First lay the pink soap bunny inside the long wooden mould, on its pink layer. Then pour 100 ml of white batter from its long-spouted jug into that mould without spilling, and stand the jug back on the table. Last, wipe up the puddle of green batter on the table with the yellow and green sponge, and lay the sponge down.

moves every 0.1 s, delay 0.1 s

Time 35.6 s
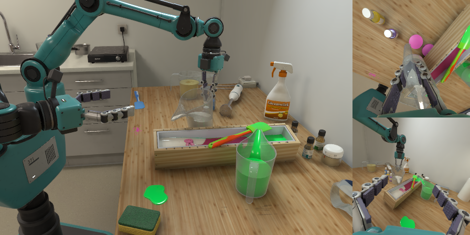C525 R465561409579507561561503421116e364485412 L530591495496600495579500439017e428507508

L497482500493500505500
L494484505494502505500
L490489512494505504500
L483496525495511504500
L476503536497516503500
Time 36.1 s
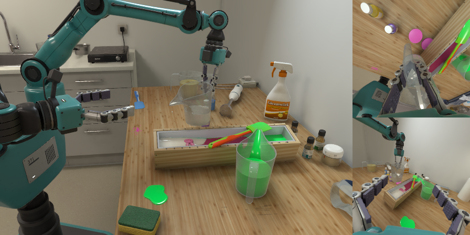C525 R465561409579507561561503421116e364485412 L528586497488598486578500437017e430509511

L471509544498519503500
L469513547498520502500
L468516548498520503500
L468519549498520503500
L468522548499520503500
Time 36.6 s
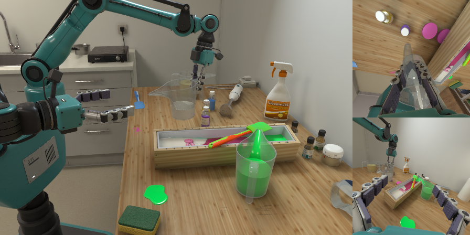C525 R465561409579507561561503421116e364485412 L517591514481597486558500419017e425505518

L469525547499520502500
L470528545499519502500
L473529542499518502500
L478530533499514502500
L484529524499510502500
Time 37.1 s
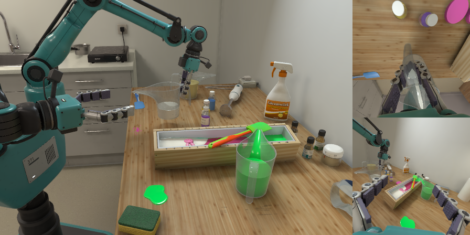C525 R465561409579507561561503421116e365485412 L505603534476597491532500405017e423504524

L490526514500506502500
L495521506
L498514502
L499508500
hold
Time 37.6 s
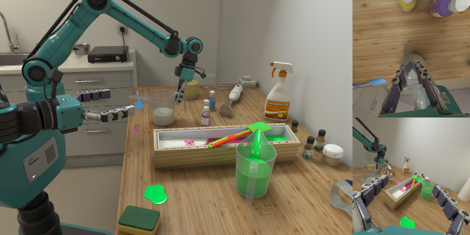C525 R465561409579507561561503421116e365485412 L501614541473596493523500403017e426507526

L499501499500500500527
hold
hold
L499499500
hold
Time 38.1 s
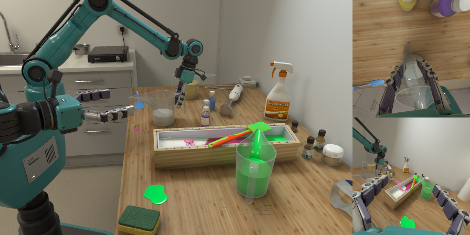C525 R465561409579507561561503421116e365485412 L501616540473596493523500403047e427508527

hold
hold
hold
R499503498493496498500 L506485501
R500508496487491497497 L512471503
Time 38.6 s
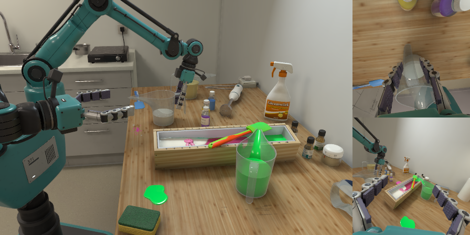C525 R465561409579507561561503421116e365485412 L501616540473596493523500403048e427508527

R500512493482488496500 L516458504
R500513492481487496496 L514452503500500499500
R500513493480487496500 L511451503501500496500
R499512493480487496500 L507452502502500492500
R499512493480487496500 L504456502504500486500
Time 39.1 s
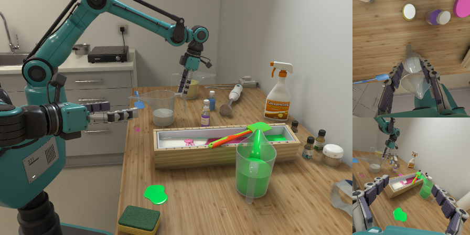C525 R466566407569519570572482433112e367486409 L507600542474596494523500403048e425505526

R499513493480487496500 L502460501505500481500
R500513493480488496500 L502464500505500478500
R500513493480488496497 L502466500505500477500
R500513493480487496500 L501471500505500480500
R500513493480487496495 L501477500504500484500
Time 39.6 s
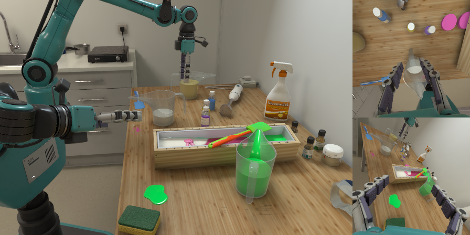C525 R466572404557536573581460457112e369487408 L509584542499600500523500403048e408493523

R500513492480487496500 L500486500
R500513492479488496500
R501513492479488496500
R501513493480488496500 L499498501
R500512493480487496500
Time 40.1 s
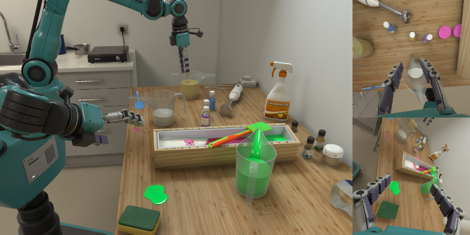C525 R466579401546555570584447487107e370487408 L509578542513599503523500403048e400488521

R500512492480487496496
R500512492480487496500
R500513493480487496495
R500513492479488496500
R500513492479488496500
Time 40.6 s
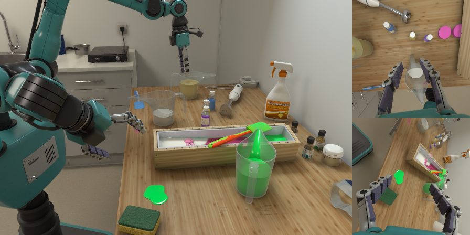C525 R467585398537572559580443519102e370486410 L509578542513599503523500403048e399488521

R500512492479488496500
R500512492480487496500
R501512492480487496500
R501512492480487496496
R501512492480487495500
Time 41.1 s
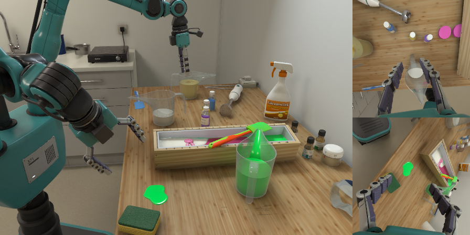C525 R468591394532585542570449550102e370486413 L509578542513599503523500403048e399488521

R500512492480487495495
R500512492480488496500
R500512491480488496500
R501512491480487496500
R501512491480487496497
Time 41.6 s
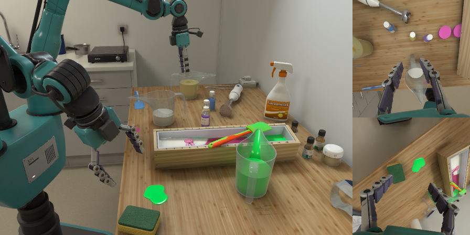C525 R468597391532592522555464575096e369485416 L509578542513599503523500403048e399488521

R501512492480487496500
R501513492480488495500
R501514492481488496500
R502516492482489496500
R504521493485490497500
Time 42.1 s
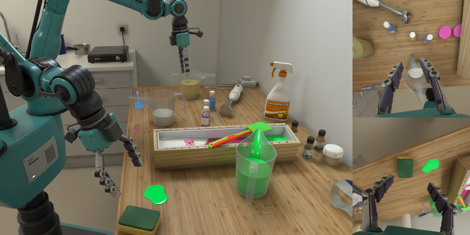C525 R469603387535594501537485592093e369485418 L509578543513599503523500403048e400488521

R505527494488492497500
R505529495492495498500
R504526497
R502517498
hold
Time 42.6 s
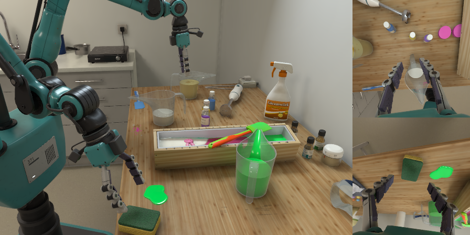C525 R471614385539591489527500596093e378488416 L509578542513599503523500403048e400488521

hold
R499499500
hold
hold
hold
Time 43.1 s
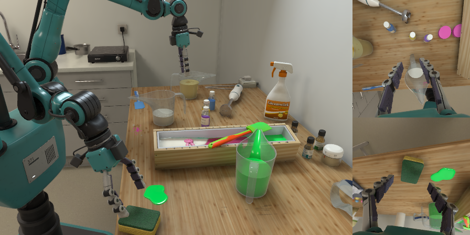C525 R472617385539591489527500596093e381489415 L509578543513599503523500403048e399488521

hold
R498497500
hold
hold
hold
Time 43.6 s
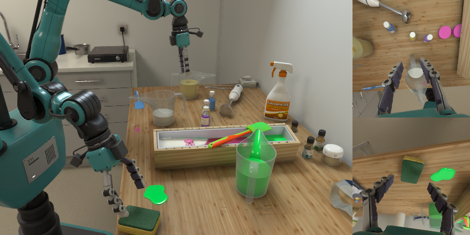C525 R472616385539591489527500596093e380489415 L509578543513599503523500403048e399488521

hold
R502510498
R504521496
R506528495
R506528496
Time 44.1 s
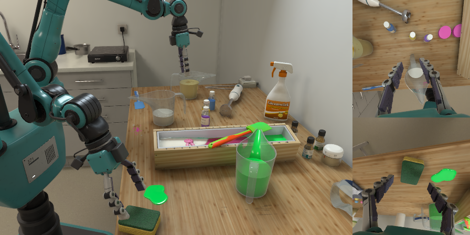C525 R472619384539591489527500596093e383491414 L509578543513599503523500403048e399488521

R504523498
R502517499
hold
R500503500
hold
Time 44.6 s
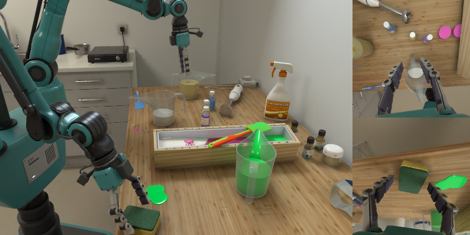C525 R475629383540591489527500596093e392496411 L509578543513599503523500403048e399488521

R499499500500499500460
R499499500500499500460
R499499499500500500460
R499498499500500500460
R499498500500500500472
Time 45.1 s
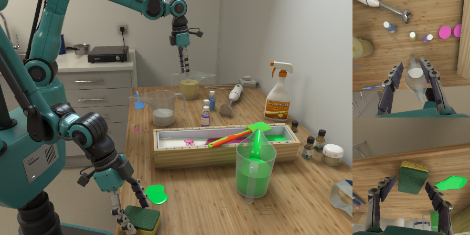C525 R475630383539591489526500597072e393497410 L509578543513599503523500403048e399488521

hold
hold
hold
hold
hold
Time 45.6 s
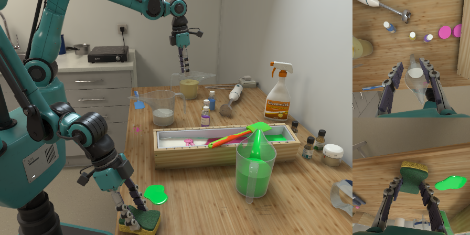C525 R474629383539591489526500596046e392497411 L509578543513599503523500403048e400488521

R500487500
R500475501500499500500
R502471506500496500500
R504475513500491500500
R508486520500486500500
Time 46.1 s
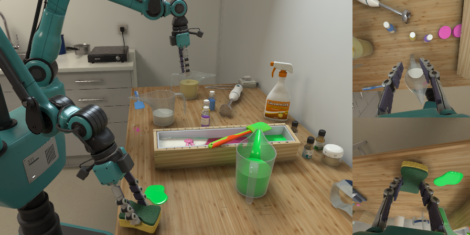C525 R475625383539591489526500597046e388493412 L509578542513599503523500403048e399488521

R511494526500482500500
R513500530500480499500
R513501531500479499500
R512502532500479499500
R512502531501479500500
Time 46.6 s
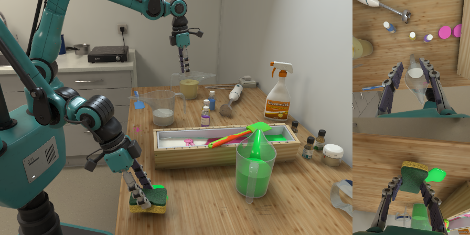C525 R480621394541591499500501600051e387493415 L509578543513599503523500403048e400488521

R510502526501482500500
R508501520501486500500
R504500512500491500500
hold
hold
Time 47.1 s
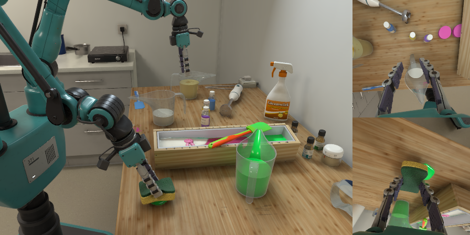C525 R484622404539591509477500597046e391495416 L509578543513599503523500403048e399488521

R499498500
hold
hold
R499507499
R499516499
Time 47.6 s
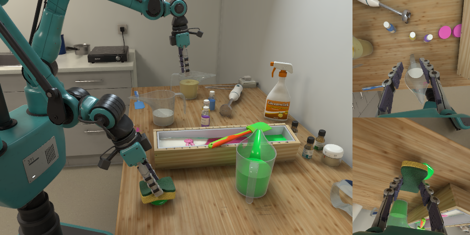C525 R484622405539591510475500597046e391495416 L509578543513599503523500403048e399488521

R500523499
R499523499
R496516499
R493508499
R496504499
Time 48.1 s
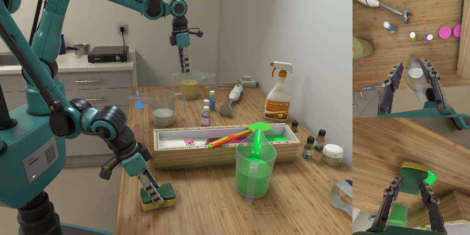C525 R484630405540591510475500597046e397499414 L509578543513599503523500403048e399488521

R501503500
R507502502
R509501503
R504501502
R497501501
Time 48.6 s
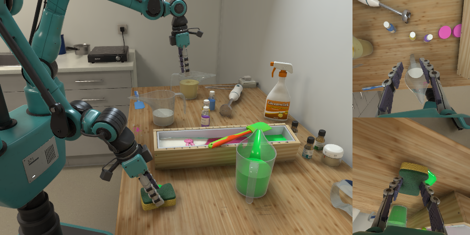C525 R485631406539591510475500597047e398500414 L509578543513599503523500403048e400488521

R490501499
R488500498
R493500500
R500500502
R507501505
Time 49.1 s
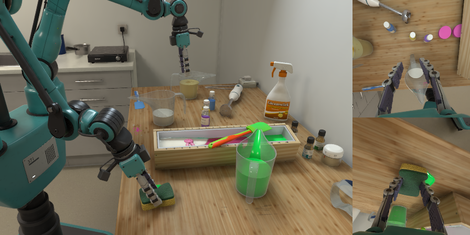C525 R483631406540591510475501597046e397499414 L509578543513599503523500403048e400488521

R510501506
R505501504
R497500503
R490500501
R487500501
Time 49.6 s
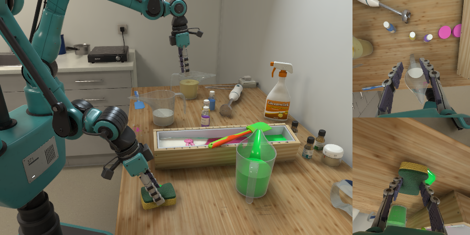C525 R485631407539591509475501597047e398500415 L509578542513599503523500403048e400488521

R491500502
R498499504
R502492504
R502485505
R499482511
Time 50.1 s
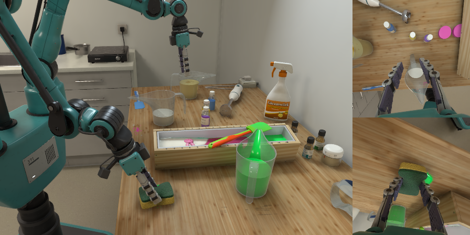C525 R483630407540591509475501597046e397498416 L509578543513599503523500403048e399488521

R495484519
R492490526
R491497529
R493506524
R495512515
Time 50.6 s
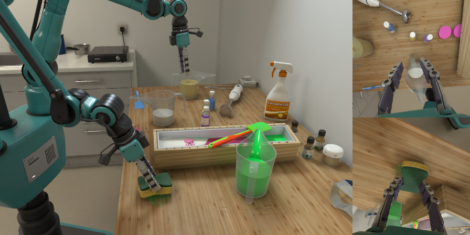C525 R482625416539591510475501597046e392495420 L509578543513599503523500403048e399488521

R495514506
R495513501
R494508499
hold
R502503500
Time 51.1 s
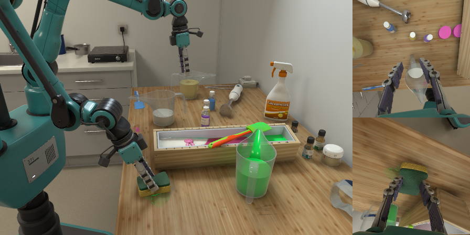C525 R480630419540591510475501597046e396497421 L509578543513599503523500403048e399488521

R508502501
R509501501
R506501500
R498501498
R491501495
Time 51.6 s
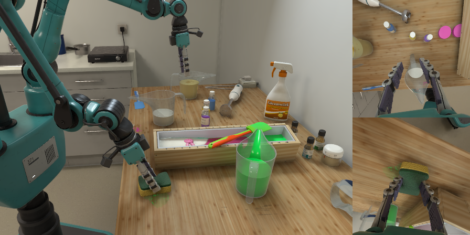C525 R482631420539591510475501597047e397498421 L509578543513599503523500403048e400488521

R489501495
R493501495 L499498499
R501501497
R509500498
R511500499
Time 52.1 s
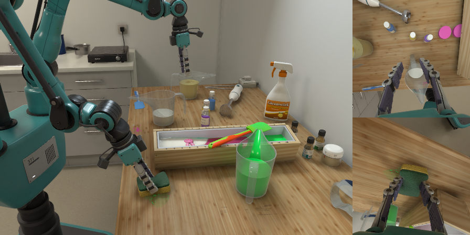C525 R480631419540591510475500597047e396497420 L509578543513599503523500403048e400488521

R508501498
R499501495
R491501493
R489501492
R492501492500500500500
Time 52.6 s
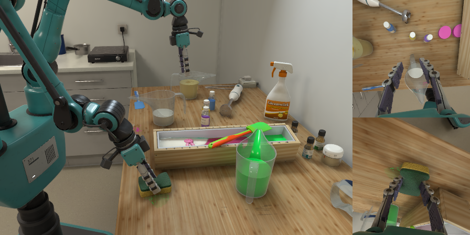C525 R481631418539591510475500597046e397498420 L509578543513599503523500403048e400488521

R499500492
R505500491
R507501489
R507501486
R505501484
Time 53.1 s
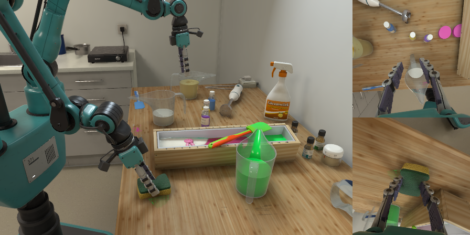C525 R481631415539591511474500597046e397498419 L509578543513599503523500403048e400488521

R504500483
R504500483
R504500483
R504501483
R504501483
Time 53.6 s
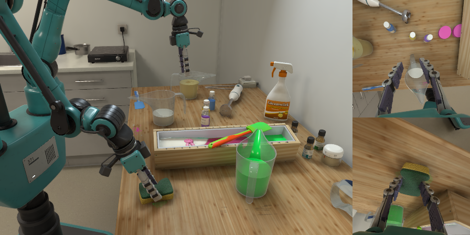C525 R483631410539591511474499597046e397499416 L509578543513599503523500403048e400488521

R503501485
R503500487
hold
hold
hold
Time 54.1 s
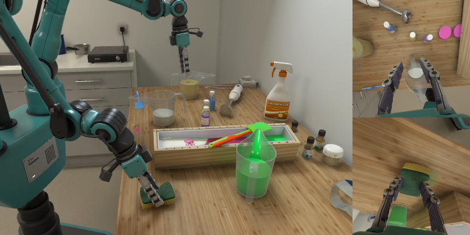C525 R484631405539591511474499597046e398500414 L509578543513599503523500403048e400488521

hold
R498501504
R496501510
R495501517
R494500520
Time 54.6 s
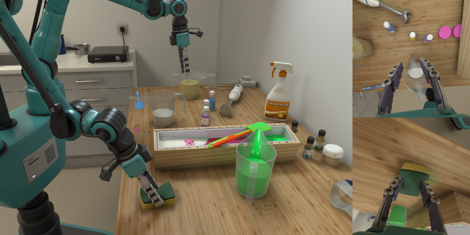C525 R484631406539591511475500597046e398499414 L509578542513599503523500403048e400488521

R493500523
R492500524
R492501524
R493501523
R495501516
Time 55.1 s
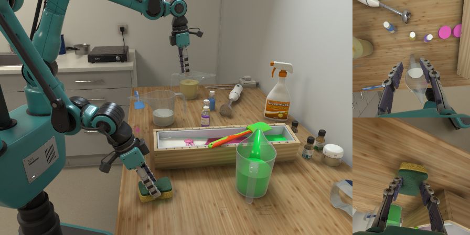C525 R482631415540591510475501597046e397498419 L509578542513599503523500403048e400488521

R497500508
R500500496
R503500487
R505501480
R505501477
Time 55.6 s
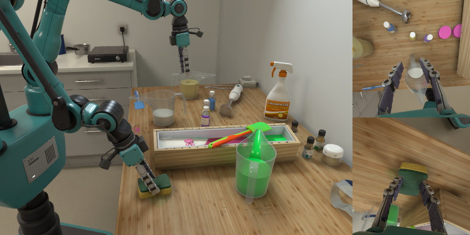C525 R481631417540591510475500597046e397498420 L509578543513599503523500403048e400488521

R506501475
R506500474
R506500474 L499498499
R506499475
R505492480
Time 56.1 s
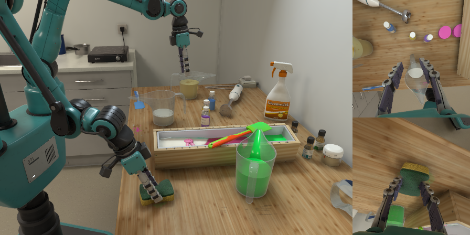C525 R484631408539591511474499597046e398499415 L509578543513599503523500403048e400488521

R503484484
R499478483499502500500 L499498499
R494476477499505500500
R489479463500509499500
R486485451500512499500
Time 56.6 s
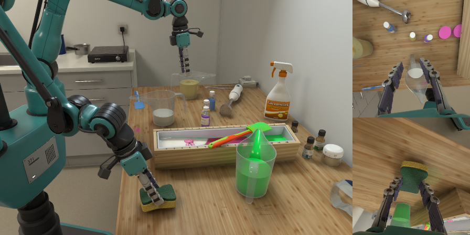C525 R485625400539592509476500597046e393497413 L509578543513599503523500403048e400488521

R486490450500512499500
R488493458500510500500
R492495474 L499499499
hold
hold
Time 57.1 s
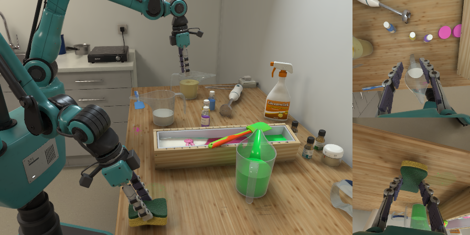C525 R480621382540591504491499600046e388494409 L509578542513599503523500403048e400488521

hold
L499498500
hold
R500500513
R502501535
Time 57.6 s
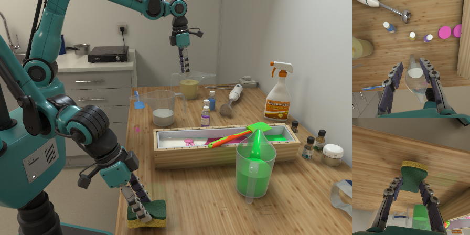C525 R479621381540591504491500600046e388494408 L509578542513599503523500403048e400488521

R504502556
R505502567
R505503570
R505504567
R504508557
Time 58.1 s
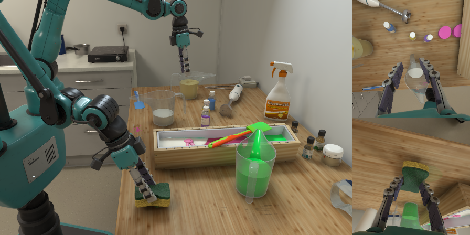C525 R482622403540591503492500600046e389494417 L509578543513599503523500403048e400488521

R503512542
R501517526
R500520512500500500500
R497518504
R494511500
